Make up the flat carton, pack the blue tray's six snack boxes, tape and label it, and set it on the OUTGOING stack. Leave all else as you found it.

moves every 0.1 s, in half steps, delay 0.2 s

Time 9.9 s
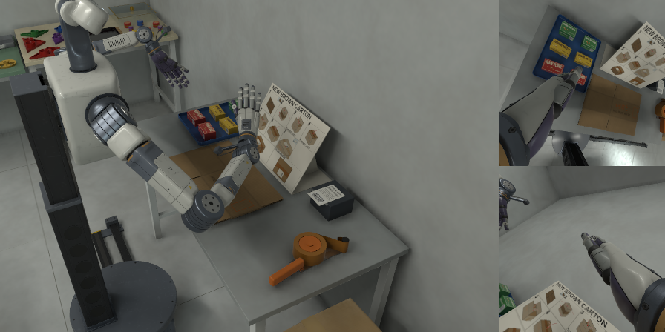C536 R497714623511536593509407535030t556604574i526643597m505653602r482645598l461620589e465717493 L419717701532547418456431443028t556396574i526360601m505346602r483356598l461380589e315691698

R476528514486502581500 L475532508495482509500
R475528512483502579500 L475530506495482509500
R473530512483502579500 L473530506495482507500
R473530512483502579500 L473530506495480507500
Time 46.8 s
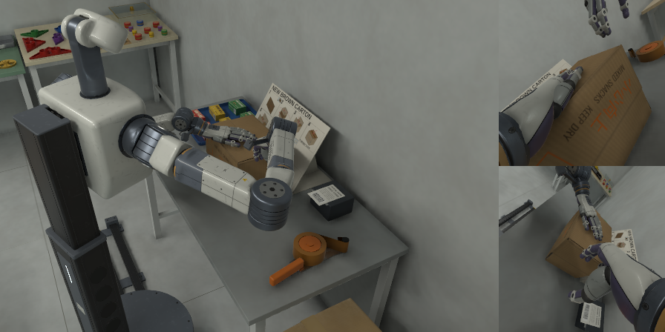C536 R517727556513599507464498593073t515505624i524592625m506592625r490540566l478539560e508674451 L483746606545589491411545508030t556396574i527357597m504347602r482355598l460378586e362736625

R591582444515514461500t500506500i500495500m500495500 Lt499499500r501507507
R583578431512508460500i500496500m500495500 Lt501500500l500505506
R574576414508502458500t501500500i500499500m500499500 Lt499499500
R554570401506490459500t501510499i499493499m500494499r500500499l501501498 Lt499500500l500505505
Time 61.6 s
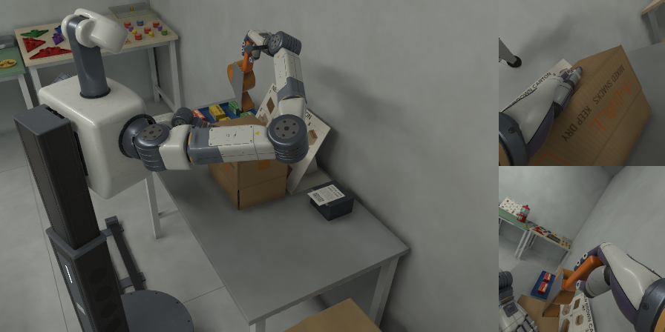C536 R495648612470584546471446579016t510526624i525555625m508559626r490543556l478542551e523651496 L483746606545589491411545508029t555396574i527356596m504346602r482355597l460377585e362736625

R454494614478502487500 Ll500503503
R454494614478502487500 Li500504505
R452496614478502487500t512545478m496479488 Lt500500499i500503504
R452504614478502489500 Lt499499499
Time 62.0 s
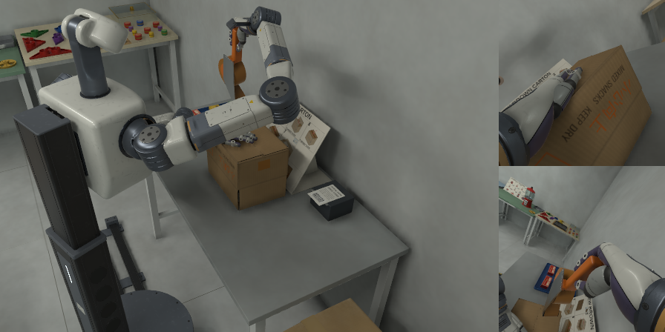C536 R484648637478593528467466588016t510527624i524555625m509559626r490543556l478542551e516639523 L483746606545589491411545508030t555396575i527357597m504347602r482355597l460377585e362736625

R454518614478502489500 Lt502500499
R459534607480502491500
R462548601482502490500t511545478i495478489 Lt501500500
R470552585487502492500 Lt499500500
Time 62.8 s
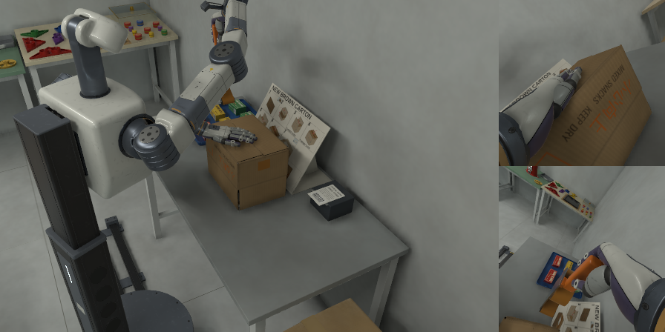C536 R468663673489599505465492593016t518526625i523557626m506556624r490543556l478542551e479638569 L483746606544589491411545508029t554396574i527357597m504347602r482355597l460377585e362736625

R506498501502500498500m500484491 Lt499500501m500505506
R508498499500500498500 Lt501500500i499503504
hold
Rt504546477i495475487m505487493 Lr502511511
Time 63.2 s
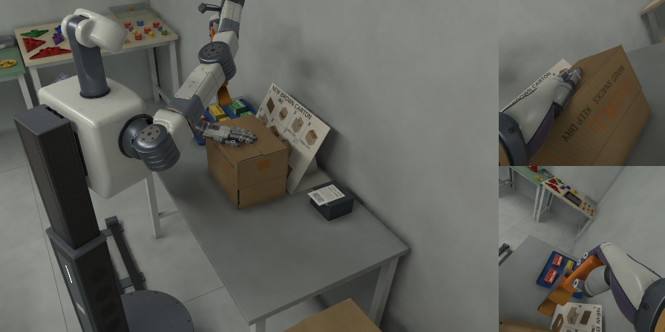C536 R468663673490599505465492593015t518526625i524557626m500555624r490543556l478542551e475639572 L483746606544589491411545508029t554396575i526357597m504346602r482355597l460377585e362736625

Lt501500500i500504504
Rt502546477 Lm501505505l500503504
R506498499 Lt501501500
R508498501498500500500 Lt499500500i500503502
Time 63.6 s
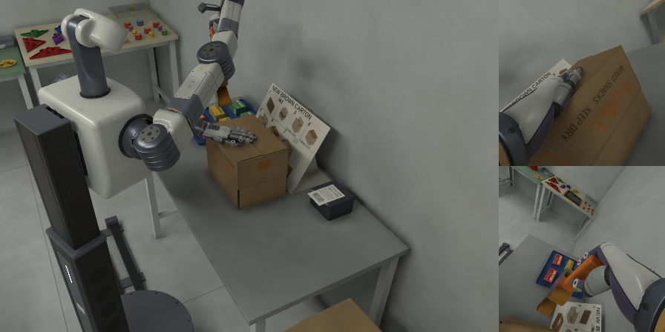C536 R468663673490599504465492593016t519526625i523557626m509556625r490543556l478542551e475639572 L483746606545589491411545508030t556396574i526357597m504346602r482355597l460377585e362736625

Lm501505506l500503503
Li500502502l500502502
Li500504504m501505506
Ri495476488m496484491 Lt499500500m501505505l500503503
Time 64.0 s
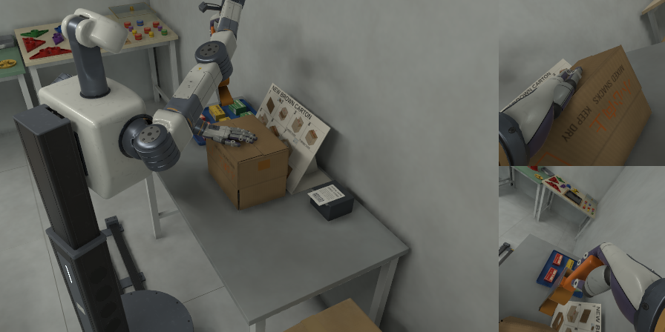C536 R469663673490599504465493593016t517526625i523557625m509557625r490543556l478542551e473639573 L483746606544589491411545508030t556396574i526357597m504346602r482355597l460377585e362736625

Li500504504
R508514497502500500500 Lt499499500i500504505
R512542488504500501500i494478489m495482491 Ll500503504
R517568479505500503500 Li500503504
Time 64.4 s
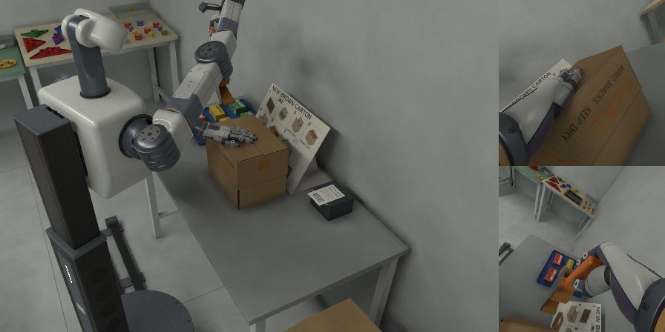C536 R469665673491599504465493593016t514527624i525556625m510558625r490543556l478542551e475640572 L483746606544589491411545508029t555396574i527357597m504347602r482355597l460377585e362736625

R522574472505500503500 Lt501500500i500502503
R520574469504500501500 Lt502501500l500502502
R519564465500500500500t507545478i496476488m504484491 Lm502505506l500503503
R521550463494500499500 Li501501502
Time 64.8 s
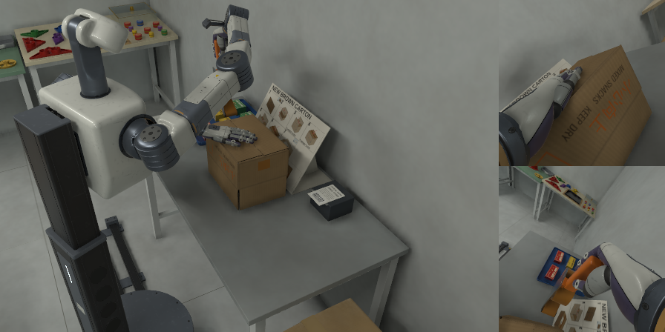C536 R472678668489599507465489593016t515526624i523557626m500557625r490543556l478542551e492644562 L483746606545589491411545508030t556396574i527357597m504346602r482355597l460377585e362736625

R523526464485500496500 Lr503512512
R521510465477500493500 Lm501505505l500504504
R519498465470500490500 Lt499500500i500502502m501506505
R521494465468500491500 Li500503502m501505504
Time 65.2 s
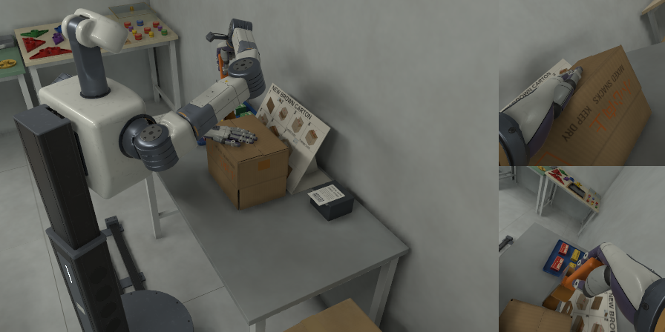C536 R475686660492600498465499594015t515526625i523556625m500556624r490543556l478542551e497645558 L483746607545589491411545508030t556396574i527357598m505346602r483355597l460377585e362736625

R523494464468500489500t505546478i496478489m505486493 Li500501501m501505505
R525496462466500489500t505545478m505483492 Lr502511511
R520498469472500490500i495474487m502478488
R513500480481500493500t506539481i494470486m496474487 Li499501500r501511510l499503503
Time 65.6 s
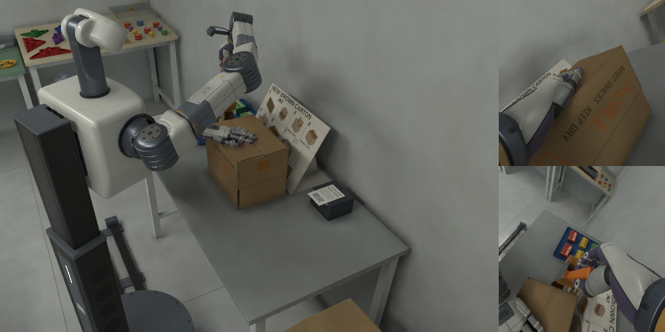C536 R479684652498597478465520592018t513531623i525562627m511565627r490543556l478542551e493641560 L483746606545589491411545509029t555396574i528357598m505347602r483355598l461377585e362736625

Rt507537482i493468485m493471485 Li499501499m500506506
Li498501499
Li498500498m499506507
R507504495489500496500 Li498499497r500511510
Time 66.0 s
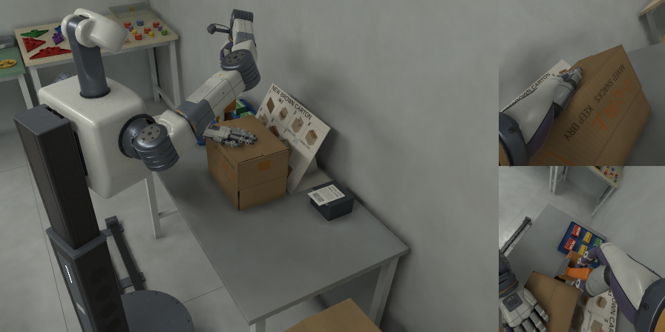C536 R479684651498597477466521591018t512531623i524563627m508566627r490543556l478542551e493641560 L483746606544589491411545509029t555396574i528357598m505347602r483355598l461377585e362736625

R506504497498500498500t509537483m496470485 Li499499496l498503503
R506502499506500501500 Li499499496m499505506
R504502501510500502500 Li499498495r500511511
R501502504511500504500t509539481m497474486 Li499498496r500512511
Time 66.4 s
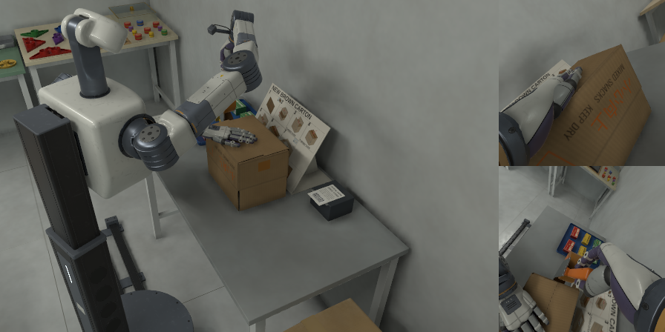C536 R479684651496598482465516592017t513530623i524561627m508563627r490543556l478542551e496641557 L483746606544589491411545509031t555396574i527355594m505347602r483355597l460377585e363736625

R492502503 Li499500499m499504505
R488500498498498502500t510541480i495472486 Li500502503r501511511
R491498495488498498500 Lt501500501i501502505m500505505r501512512
R501500494481500493500 Li501502505m500506506l498503503
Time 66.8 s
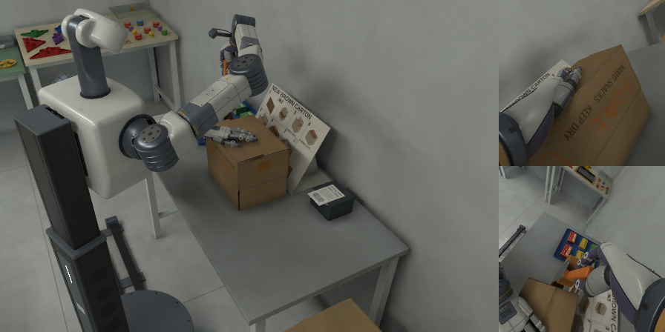C536 R478684651494599487465510593017t513529624i524559626m507561627r490543556l478542551e499642555 L483746606544589491411545509031t555396574i526354591m504346602r482355597l460377585e362736626

R507500495476500491500 Li501501503m500505505r501512512
R511502492476500491500 Lt501501501i500502503m500505505
R511502490481500493500t510539481i494469485m497473485 Li500503504m500506506
Lt500501501i500502503r500512512
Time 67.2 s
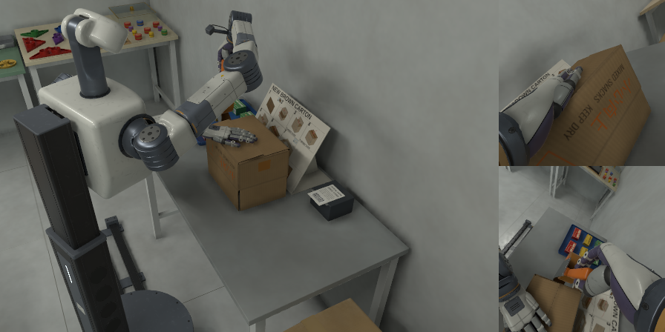C536 R477684650497597477465521591018t514530623i525562627m508564627r490543556l478542551e494640559 L483746606544589490411545509031t556396574i527354594m505346601r483355597l460377585e363736625

Li500503503m499506506
hold
Lt499500500r500511511
R511494490t510538482i494467484m498470484 Li500504505
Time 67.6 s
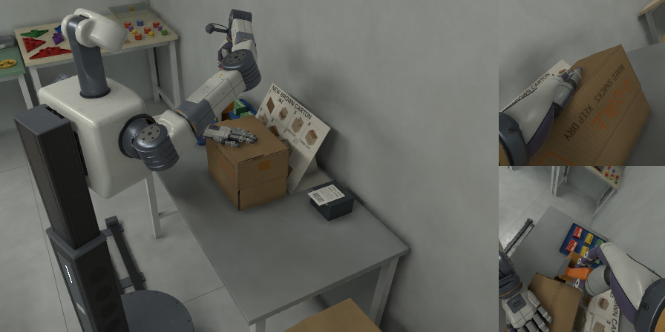C536 R477684650497597476465521591018t514530623i524562627m507565627r490543556l478542551e494640559 L483746606544589491411545509031t556397575i527355595m504347602r483355597l460377585e363736626

R512472488 Ll499503503
R512454484 Li500505506m499506506
R512450482
R518460473491500493500 Lm499506507
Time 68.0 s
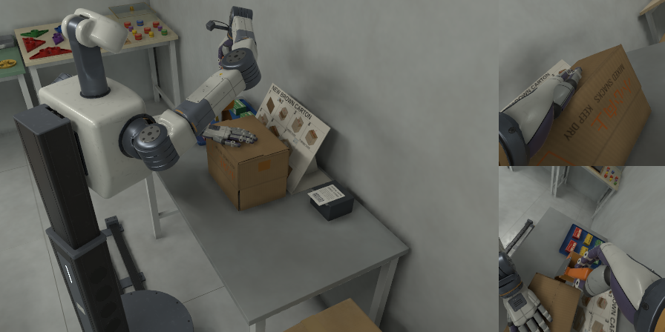C536 R478678649496597477465520591018t514530623i524562627m507565627r490543556l478542551e493638559 L483746606544589491411545509030t554396574i527356596m504347602r483355597l460377585e363736625

R525472462498500498500 Lt499500500i500505505m499507507r499511510
R533488449504502501500 Lt499499500m499506507
R536498440511502504500t511537483 Lt497499500
R535508438513500506500
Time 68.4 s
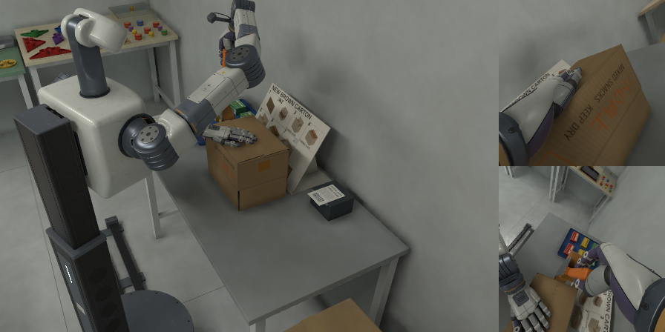C536 R481670643493599487464509593018t514530623i525562627m507565627r490543556l478542551e500635550 L483746606544589491411545510029t554396574i527357597m504347602r482355597l460377585e363736625

R536516440511500506500 Lt496499500r500511511
R534518442509500507500 Lt497499500
R532520443509500507500
R532522443509500507500 Li500503503
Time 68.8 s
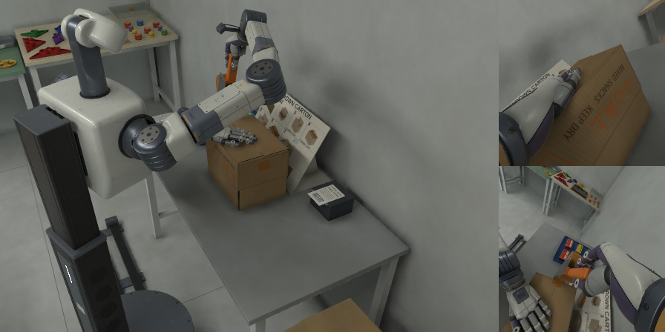C536 R485671634487599502464493593018t516530623i524562627m506564627r490543556l478542551e513639531 L483746606544589491411545509028t550395574i527357597m504347602r482355597l460377585e362736625

R532522441509500507500
R532522443507498507500
R530526445507498505500 Li500503504m500507506
R529528447505498505500
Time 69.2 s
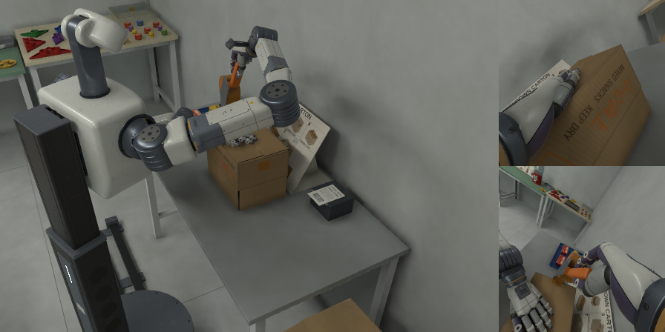C536 R491673622479596519466474590018t516530624i524562627m506563627r490543556l478542551e520647514 L483746606544589491411545509027t549394574i527357597m504347602r482355597l460377585e362736625

R529530449503500506500 Li500503503
R523526464498500502500
R514522484 Lm500506506
Lm500505506
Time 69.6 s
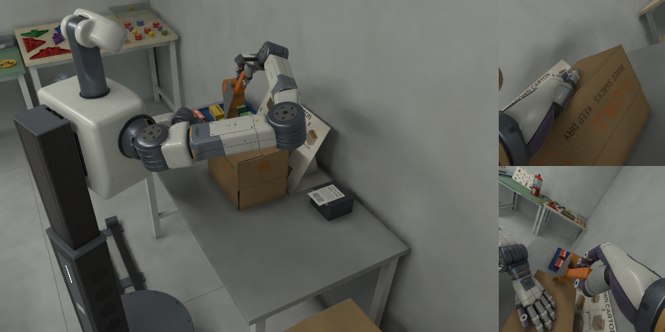C536 R495675613476593527467466588018t516529624i524561627m506563627r490543556l478542551e523653500 L483746606544589491411545509027t549394574i526357597m504347602r482355597l460377585e362736625

hold
R505516503490500499500 Li500503504m500506507
R508518499 L499528504
R515522482494496499500 L499516504i500502503l499503504
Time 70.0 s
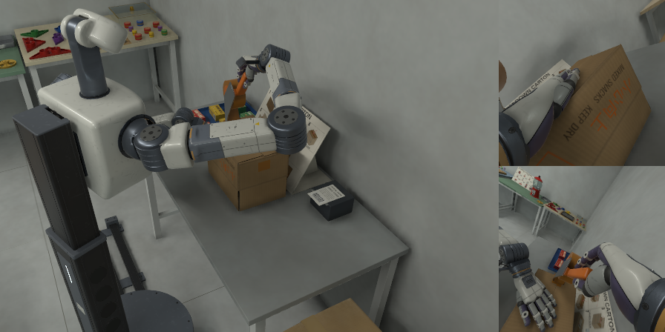C536 R495675613476593527467466588018t516529624i524561627m506563627r490543556l478542551e523654500 L483746606544589491411545509028t549394574i526357597m504347602r482355597l460377585e363736625

R523526466496494499500 L499500504m500507507
R521526467496496501500 L499482504t505501500
R513524480494498501500 L496468503t506502500i500501500m500505505r500509508l500501501
R505520491t509538483i493467483 L480468503t505502500i500498498m500503504r500508507l501499498
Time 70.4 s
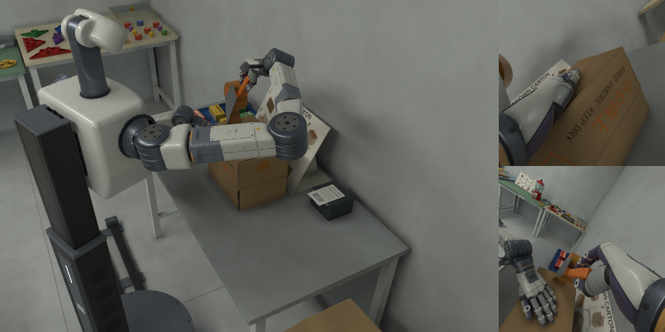C536 R498676608474592530465462586018t516529624i524562627m506563627r490543556l478542551e523657494 L483744606541591490410542509025t550394574i527359600m504351606r483359602l459380588e364735627

R503518493 L460474502497498507500t503501500i500498497m500496496r500503502l501498497
R504518489490500498500 L429480500496494513500i500498498m500494494r500493494l501497497
R509520480492500499500 L411480497493490519500i500498498r500491492l500498498
R515522476492500499500 L400482497491488524500i500498497m500497497r500491491
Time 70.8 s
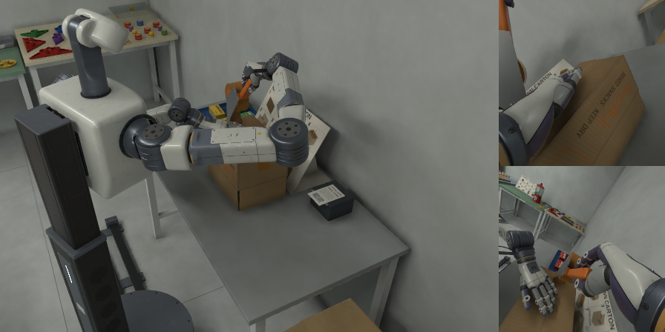C536 R499677606473591532465460585018t516529624i525561627m506563627r490543556l478542551e523658491 L472738606535593489407536505028t556396575i526358599m504348604r482362604l460377585e360733629

R516522471492500499500 L409490497491488522500
R516520471 L443516500496492515500
R520518469 L480542501
R523516464490498498500 L500558500
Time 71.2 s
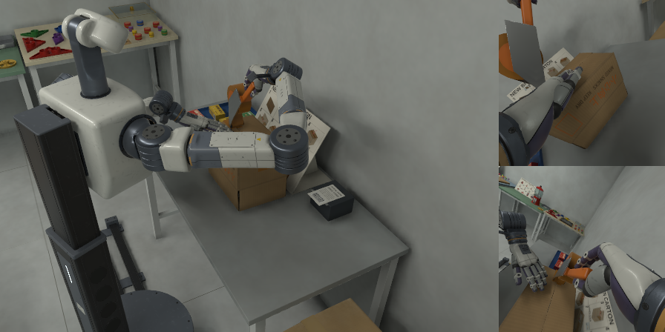C536 R501678601472590533466458584018t516529624i525561627m506563627r490543556l478542551e523660486 L457737605525596487403525497030t556396574i527356596m504346602r482356598l460377585e349731631

R521516465 L504554501
R513516476 L500540500
Li500501502m500505506r500503504
L500526500i500503503
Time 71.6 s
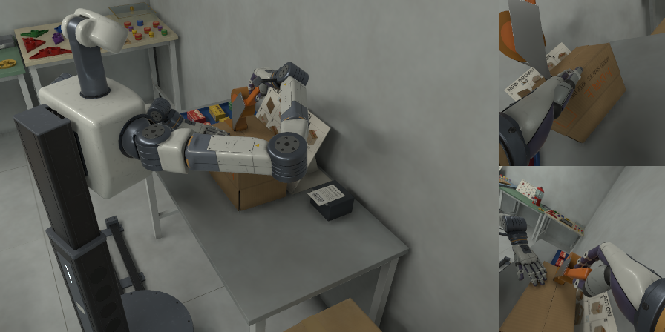C536 R504678594472590534466458584018t516529624i525561627m506563627r490543556l478542551e522661480 L456744605529595489404528497033t556396574i526354594m504342596r482350591l460374582e345733628

Li500503503m501507508r500505506l500504504
R504518501 Li500504504r500505507l500504505
R510518486 Lr500506508
R521518465 Li501503504r500507509l501505506
